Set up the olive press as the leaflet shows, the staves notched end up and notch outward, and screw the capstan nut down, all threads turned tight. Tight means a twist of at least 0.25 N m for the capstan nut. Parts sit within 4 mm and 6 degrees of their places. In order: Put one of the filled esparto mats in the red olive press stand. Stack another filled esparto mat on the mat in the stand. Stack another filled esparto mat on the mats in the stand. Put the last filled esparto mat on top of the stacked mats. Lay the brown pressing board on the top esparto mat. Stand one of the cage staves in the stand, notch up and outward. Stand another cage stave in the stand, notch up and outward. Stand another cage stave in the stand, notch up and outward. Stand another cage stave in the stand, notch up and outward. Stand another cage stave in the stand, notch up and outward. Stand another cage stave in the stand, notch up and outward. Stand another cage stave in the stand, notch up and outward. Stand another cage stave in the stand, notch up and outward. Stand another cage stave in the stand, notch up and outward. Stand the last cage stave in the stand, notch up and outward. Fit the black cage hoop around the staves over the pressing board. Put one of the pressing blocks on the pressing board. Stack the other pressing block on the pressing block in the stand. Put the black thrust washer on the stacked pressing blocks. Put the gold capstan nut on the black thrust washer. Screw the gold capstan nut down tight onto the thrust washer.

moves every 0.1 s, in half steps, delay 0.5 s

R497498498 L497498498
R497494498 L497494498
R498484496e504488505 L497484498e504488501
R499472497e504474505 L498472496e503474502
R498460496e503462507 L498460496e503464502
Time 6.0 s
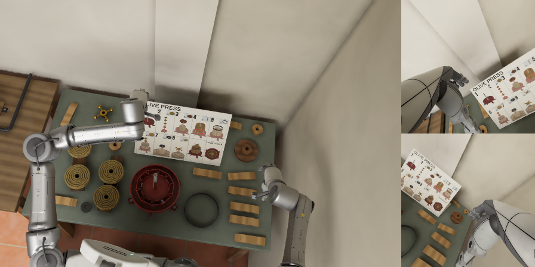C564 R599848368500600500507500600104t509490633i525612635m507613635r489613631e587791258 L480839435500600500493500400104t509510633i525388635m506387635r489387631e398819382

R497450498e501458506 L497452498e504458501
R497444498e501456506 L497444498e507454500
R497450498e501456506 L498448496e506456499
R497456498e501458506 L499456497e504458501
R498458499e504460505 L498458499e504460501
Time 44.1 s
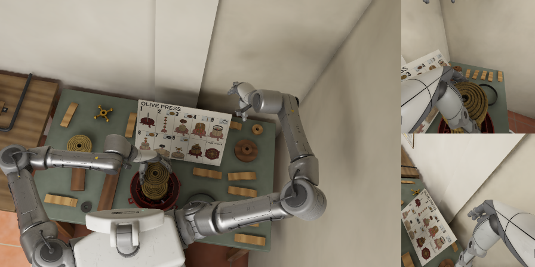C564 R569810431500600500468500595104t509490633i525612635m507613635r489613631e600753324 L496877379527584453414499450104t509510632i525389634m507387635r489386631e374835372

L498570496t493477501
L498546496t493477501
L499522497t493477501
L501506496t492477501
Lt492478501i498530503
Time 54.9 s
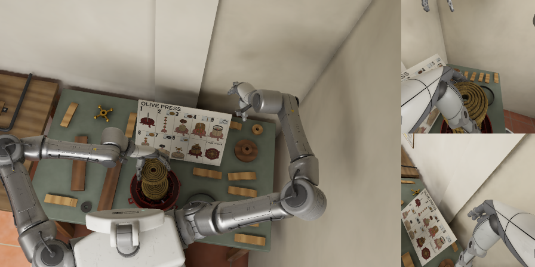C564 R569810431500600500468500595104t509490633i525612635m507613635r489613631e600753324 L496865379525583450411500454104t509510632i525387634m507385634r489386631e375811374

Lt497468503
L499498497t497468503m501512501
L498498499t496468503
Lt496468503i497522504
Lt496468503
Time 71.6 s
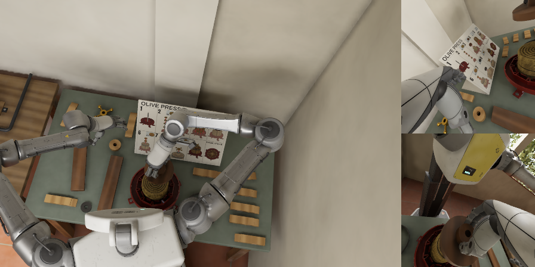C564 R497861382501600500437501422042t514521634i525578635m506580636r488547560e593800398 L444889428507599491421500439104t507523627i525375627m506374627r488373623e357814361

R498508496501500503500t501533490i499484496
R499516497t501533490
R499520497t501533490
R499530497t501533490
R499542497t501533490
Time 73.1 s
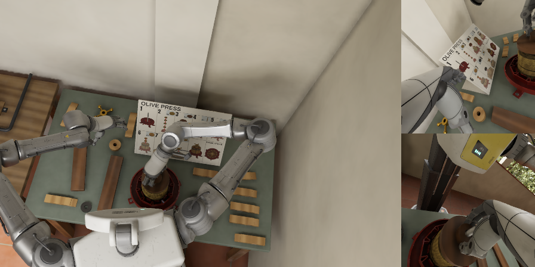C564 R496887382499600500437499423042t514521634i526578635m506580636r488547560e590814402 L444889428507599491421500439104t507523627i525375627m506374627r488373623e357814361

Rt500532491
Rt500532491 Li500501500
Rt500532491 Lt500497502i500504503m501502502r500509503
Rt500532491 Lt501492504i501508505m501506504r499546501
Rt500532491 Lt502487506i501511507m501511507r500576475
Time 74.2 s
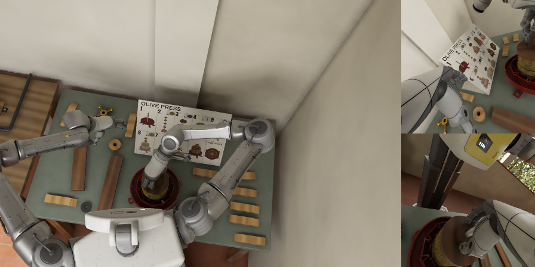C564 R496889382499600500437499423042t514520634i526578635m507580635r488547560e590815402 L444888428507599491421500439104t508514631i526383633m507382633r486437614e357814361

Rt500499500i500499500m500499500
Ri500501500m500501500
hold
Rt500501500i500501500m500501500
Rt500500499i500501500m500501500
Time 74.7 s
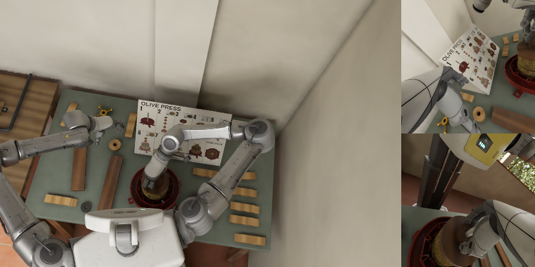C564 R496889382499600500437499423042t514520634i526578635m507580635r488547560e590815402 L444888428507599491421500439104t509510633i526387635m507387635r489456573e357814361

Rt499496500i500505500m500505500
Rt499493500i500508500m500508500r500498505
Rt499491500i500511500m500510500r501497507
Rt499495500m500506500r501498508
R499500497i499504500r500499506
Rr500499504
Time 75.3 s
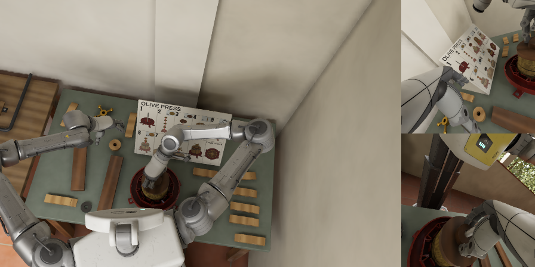C564 R496889382499600500437499423048t513517634i526580635m507582636r488547560e590815402 L444888428507599491421500439104t509510633i526387635m507387635r489456572e357814361

Rt500501500
hold
Rr500500501
hold
R499488497
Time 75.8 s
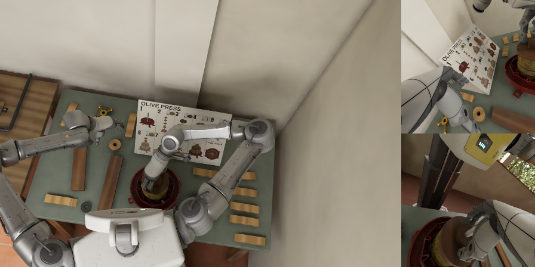C564 R496889382499600500437499423066t512509634i526591635m507592636r489544569e590815402 L444888428507599491421500439104t509510633i526387635m507387635r489456572e357814361

R499472497e503478499
R499450497
R499426497
R499412497
R499408497
R499428497
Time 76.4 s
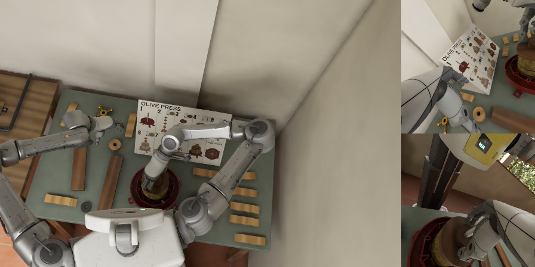C564 R496887382499600500437499423066t512510634i525591635m507592636r489543571e591813401 L444888428507599491421500439104t509510633i526387635m507387635r489456572e357814361

R499464497
hold
hold
hold
hold
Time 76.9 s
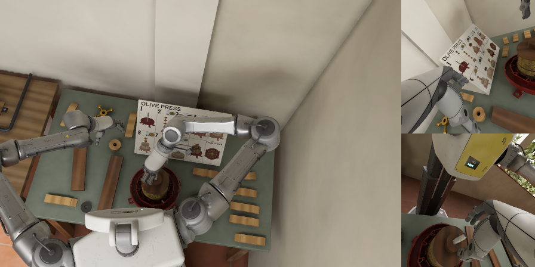C564 R496866382499600501437500423066t512510634i525591635m507592636r489543571e593802398 L444888428507599491421500439104t509510633i526387635m507387635r489456572e357814361

R498500496
hold
R498500496
hold
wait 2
Ri500502500m500499499
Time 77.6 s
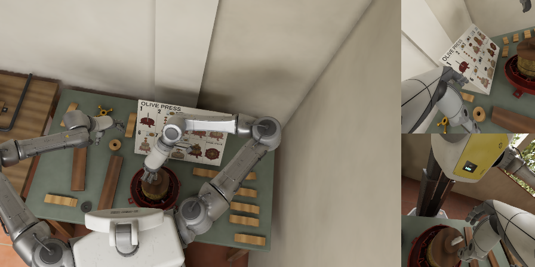C564 R496866381499600500437499423066t512510634i525591635m507592636r489543571e593802398 L444888428507599491421500439104t509510633i526387635m507387635r489456572e357814361

Rt499495501i498507501m499487496
Rt498488501i495514501m498467479
Rt497483500i494514500m499460459
Rt498485498i493513498m501470455
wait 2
Rm500499494
Rm500500495
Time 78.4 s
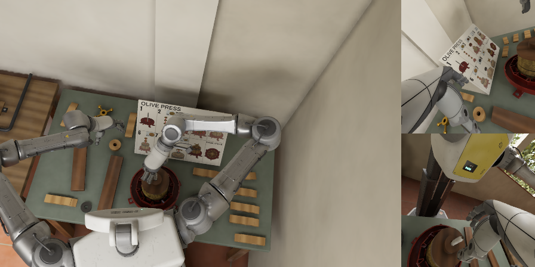C564 R496866381499600500437499423067t510501635i522603637m505567623r489543571e593802398 L444888428507599491421500439104t509510633i526387635m507387635r489456572e357814361

hold
hold
hold
hold
hold
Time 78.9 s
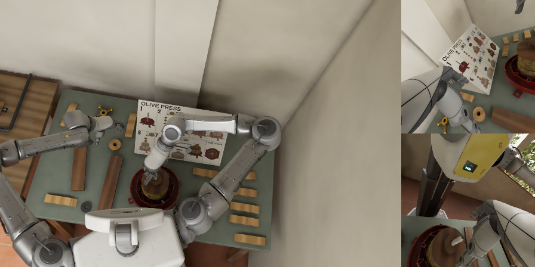C564 R496866381499600500437499423073t509490633i516612634m507546583r489543571e593802398 L444888428507599491421500439104t509510633i526387635m507387635r489456572e357814361

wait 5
R521506497499510502500t501506501i500494501
R547516498493522503500t502510501i500490501
R579528497489534505500t502512501i500488501
R597536499487544506500t502511500i500489500
R605542500486548507500t502510500i500490500
R604542502486548507500t502511500i500489500
R604542506485548504500t502511500i500489500
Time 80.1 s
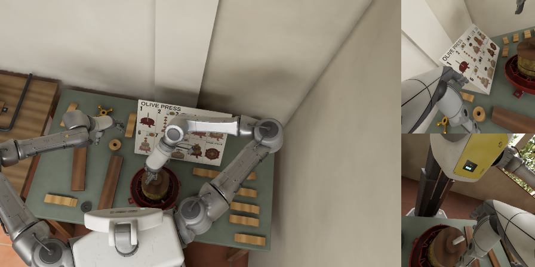C564 R500867381498600498431497428065t510495634i516606635m507547580r489543571e599802392 L444889428507599491421500439104t509510633i526387635m507387635r489456572e357814361

R600540511485548504500t500503500i500497500
R600540519484550506500t501513499i501487499m500500498r500500498
R602542524484552506500t500499500i500498500m500501500r500500501e507480447
R602542531484554506500t500502500r500500501
R598540536484554506500t500499500i499503500m500500501r500500501
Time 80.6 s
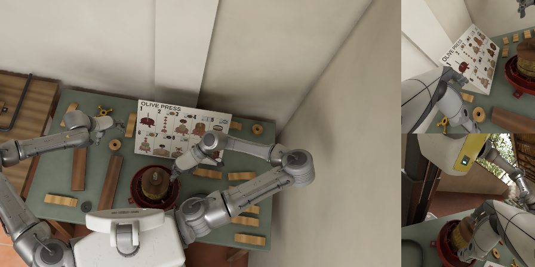C564 R528878382488598487408484465039t512512634i516588636m507547580r489543571e618794359 L444888428507599491421500439104t509510633i526387635m507387635r489456572e357814361

R595540541485554504500
R589540547485554504500t500501500
R583538555484554506500
R579538562484554506500
R576536567484554506500
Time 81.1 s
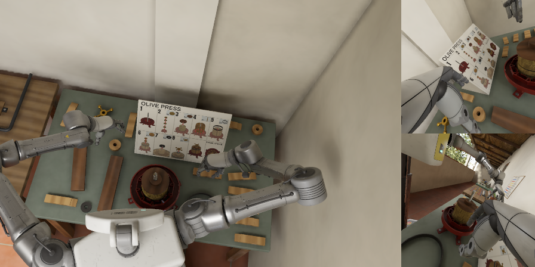C564 R555889390473594481404476515033t513517634i516584636m507547580r489543572e620788346 L444888428507599491421500439104t509510633i526387635m507387635r489456572e357814361

R570534572484554506500
R563532578484554506500
R559530585484554506500
R554528589486552507500
R547526591487552506500
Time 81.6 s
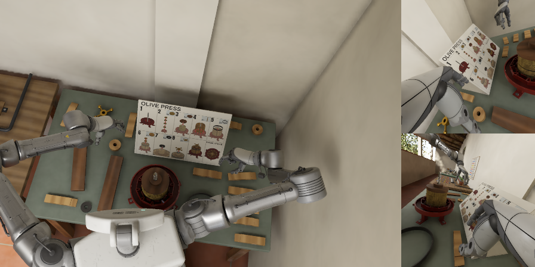C564 R578900406458589483426477563031t513518634i516583635m507547580r489543572e621792350 L444888428507599491421500439104t509510633i526387635m507387635r489456572e356814361

R541524594487550506500e489534546
R536522598487548506500
R532520603487548506500
R531520602487548506500
R524522602488544504500
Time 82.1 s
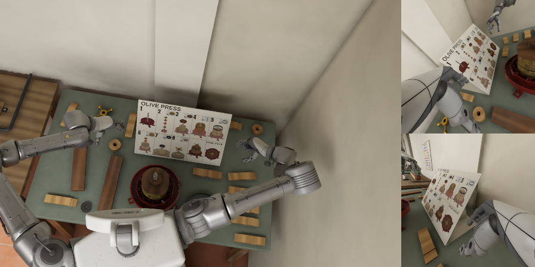C564 R595908428446584493466486593031t513518634i516583635m507547580r489543572e620801359 L444888428507599491421500439104t509510633i526387635m507387635r489456572e356814361

R512524597489540505500
R487528578493526503500
R466528554500512500500
R468516529
R481502511
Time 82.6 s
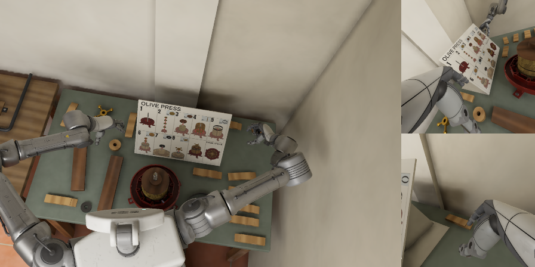C564 R606915455441581505509500600031t513518634i516583635m507547580r489543572e616811371 L444888428507599491421500439104t509510633i526387635m507387635r489456572e356814361

R489496502500500500500
hold
hold
hold
hold
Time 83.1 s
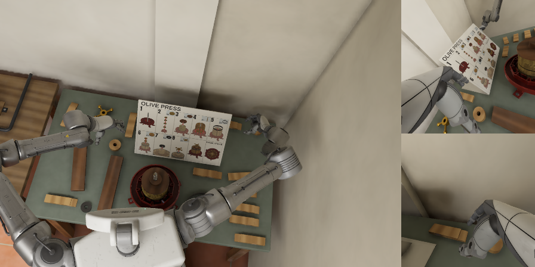C564 R603921467441580510521502598031t513518634i516583635m507547580r489543572e612818378 L444889428507599491421500439104t509510633i526387635m507387635r489456572e356814361

R496496499
R496494499
hold
hold
hold
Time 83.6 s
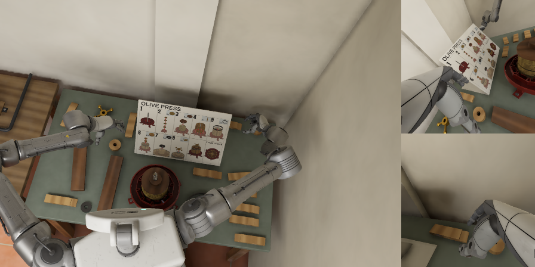C564 R602921467441580510521503598031t513518634i516583635m507547580r489543572e612818378 L444889428507599491421500439104t509510633i526387635m507387635r489456572e356814361

R492504502
R486510507
R480518516
R475524519
R471530522e476534532
R474530521
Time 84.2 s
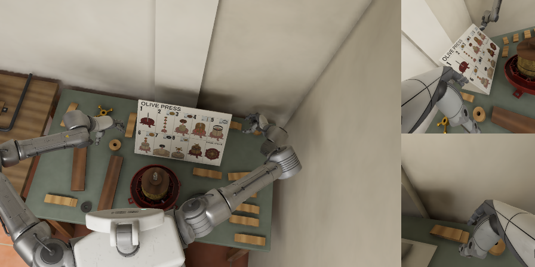C564 R602921468441580510521503598031t513518634i516583635m507547580r489543572e612818379 L444888428507599491421500439104t509510633i526387635m507387635r489456572e356814361

R481530514
R489530505
R494524498
R498514499
R497506498
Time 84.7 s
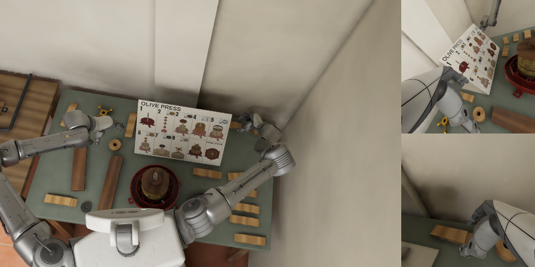C564 R595929474441580510520503598031t513518634i516583635m507547580r489543572e608825385 L444888428507599491421500439104t509510633i526387635m507387635r489456572e356814361

hold
hold
hold
hold
hold
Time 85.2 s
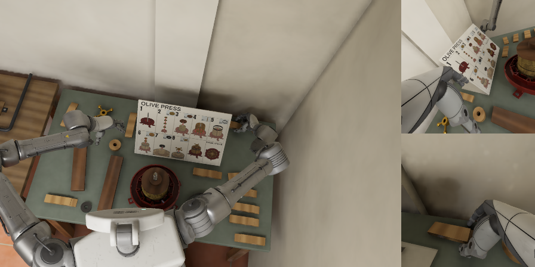C564 R594935475441580510520503598031t513518634i516583635m507547580r489543572e606831386 L444888428507599491421500439104t509510633i526387635m507387635r489456572e356814361

R502498497500498500500
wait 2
R498496496
hold
Rt500501500i500499500
Rt501504500i500495500
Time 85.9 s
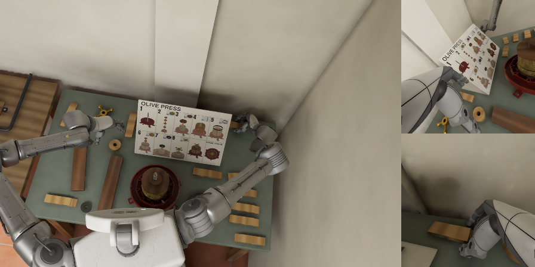C564 R595935475441580509520503598031t513518634i516583635m507547580r489543572e605831387 L444888428507599491421500439104t509510633i526387635m507387635r489456572e356814361

Rt501508500i500492500
Rt502510500i500489500
Rt501510500i500489500
Rt502509500i500495500
Rt500504499i501494499
Rt501516495i503482494m500500497r500500497
Rt502527491i505470489
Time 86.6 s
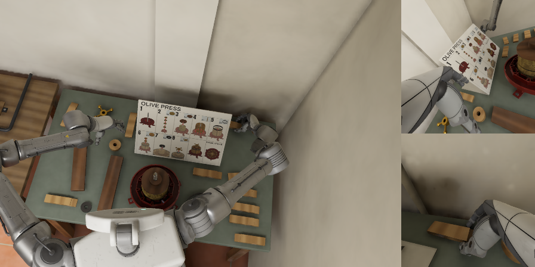C564 R595935475441580509520503598021t514524634i516576635m507547580r489543572e605831387 L444888428507599491421500439104t509510633i526387635m507387635r489456572e356814361

Rt503530489i505469488m500500496r500500497
Rt503532489i504469488m500500497r500500497
Rt503532489m500500497r500500497
R498494496t504531489i498469487m500500497r500500497
R498486496t504531489i495469487m500500497r500501497
R501476496t505531489m500500497r500501497
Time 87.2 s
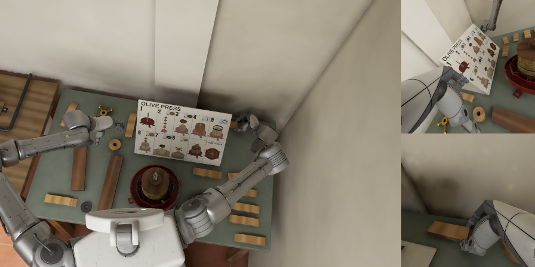C564 R595935475441580509520503598016t515527634i518572635m507547577r489543569e605831387 L444889428507599491421500439104t509510633i526387635m507387635r489456572e356814361

R508464488t505532488i506470488m500500497r500501497
R514454478t505532488m500500497r500501497
R524450468t505532489i504469488m500501497
R533450457t505530489i494468486r500501498
R541444448
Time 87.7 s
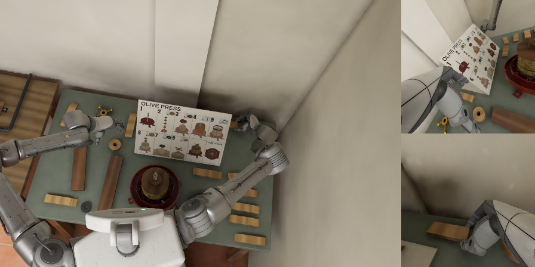C564 R595934474441580509520503598016t515527634i516572635m507547572r489544564e606829386 L444889428507599491421500439104t509510633i526387635m507387635r489456572e356814361

R546440442502502501500
R548454428502510501500t507531489i500468487m500501499r500501500
R549472415499518502500t507531489
R547494404499526502500t508531489i503469488
R539512406499530502500t508531489
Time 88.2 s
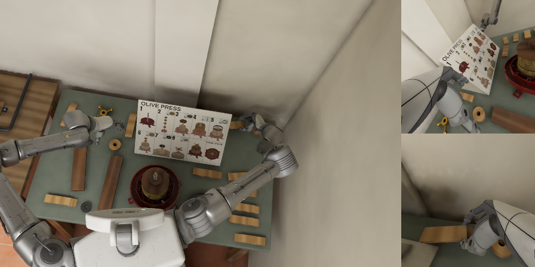C564 R601922467441580510520503598015t515529634i524572636m507548568r489546560e613817377 L444888428507599491421500439104t509510633i526387635m507387635r489456572e356814361

R523530436500520500500t508531489e501494496
R508538474498508499500t508531489
R499526497t508531489
Rt508531489
Rt508531489
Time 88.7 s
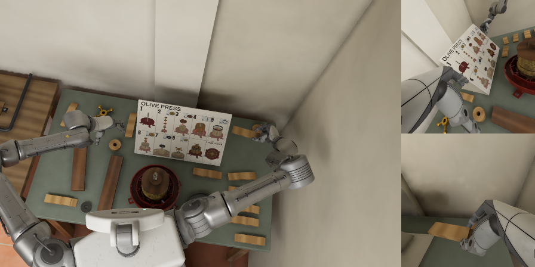C564 R615915447443580520535502593016t515528634i516573635m507549567r489547560e620804362 L444888428507599491421500439104t509510633i526387635m507387635r489456572e356814361

Rt508531489
R498496496t508531489
Rt508531489
R497500501t508531489
Rt508531489
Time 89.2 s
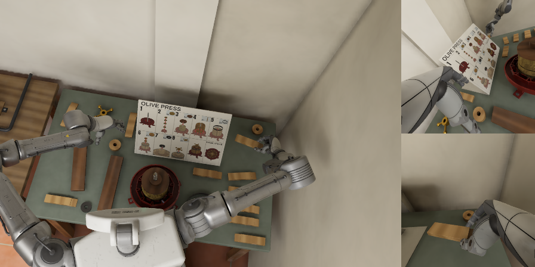C564 R617921442445580523541503591016t515528634i517573636m507549567r489547560e619806364 L444889428507599491421500439104t509510633i526387635m507387635r489456572e356814361

Rt508531489
Rt508531489
Rt508531489
Rt508531489
R498502499502500501500t508531489
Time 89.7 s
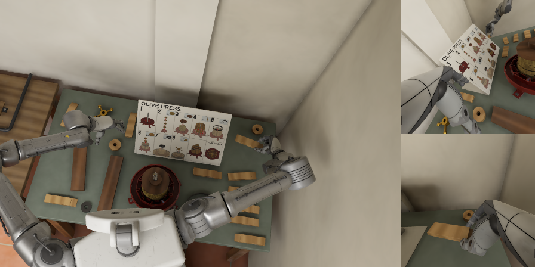C564 R617921442445580522541503591016t515528634i517573636m507549567r489547560e619806364 L444888428507599491421500439104t509510633i526387635m507387635r489456572e356814361

R498514496501502503500t508531489
R498530496502504504500t508531489
R498546499504504505500t508531489
R499550497502504504500t508531489
R499538497t508531489
R498522496502502501500t508531489
R498512496t508531489
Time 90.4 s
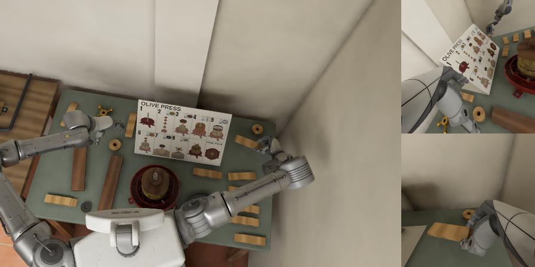C564 R616925442444579524542503590016t515528634i517573636m507549567r489547560e618809366 L444888428507599491421500439104t509510633i526387635m507387635r489456572e356814361

R499506497t508531489
Rt508531489
Rt508531489
Rt508531489
Rt508531489
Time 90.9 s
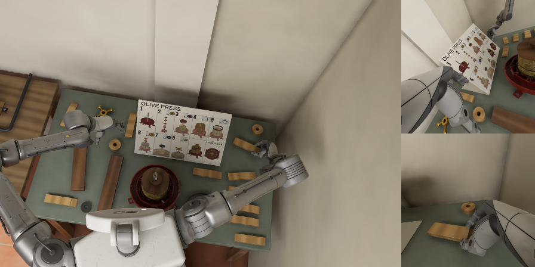C564 R616934441442577526544503590016t515528634i517573636m507549567r489547560e617818370 L444888428507599491421500439104t509510633i526387635m507387635r489456572e356814361

Rt508531489
Rt508531489
R499496497t508531489
Rt508531489
Rt508531489
Rt508531489
Rt508531489
Rt506524493i503476492
Rt502508498i500491498
Rt500499500i500501500
hold
Ri501501500
Rt500500499
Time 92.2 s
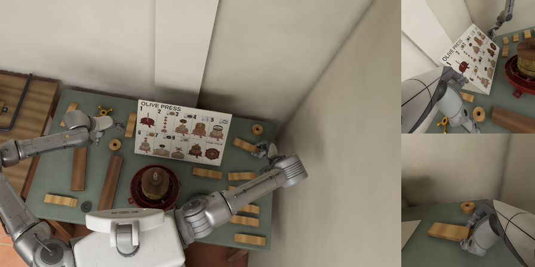C564 R617935442442577526544503590016t515528634i517573636m507549567r489547560e617818371 L444888428507599491421500439104t509510633i526387635m507387635r489456572e356814361

Rt500498500i501502500
Rt499493500i500506500m500499504r500499503
Rt499491500i500510499m500498507r500499506
Rt499493500i499507499m500499509r500499506
Rt499497500i499503500m500499508r500499506
